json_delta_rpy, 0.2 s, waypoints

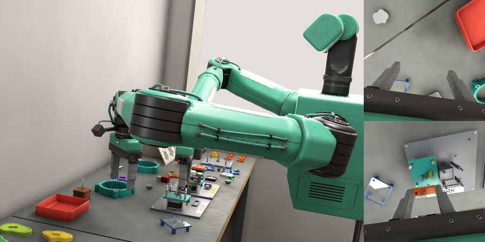R 449 -28 95, 0 0 -100, 0 -100 0, 42. L 578 163 128, 0 0 -100, 74 -67 0, 90. Base. Camera 156 1282 493, 23 -96 -15, -96 -25 10

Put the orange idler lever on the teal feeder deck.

{"right": {"position": {"x": 0.1, "y": 0.0, "z": -4.8}, "grip": 0.35}, "left": {"position": {"x": -0.1, "y": 0.1, "z": 0.0}, "rotation": {"roll": 0.1, "pitch": 0.0, "yaw": 0.0}}, "base": {"forward": -0.1, "left": -0.1, "turn_left": 0.0}}
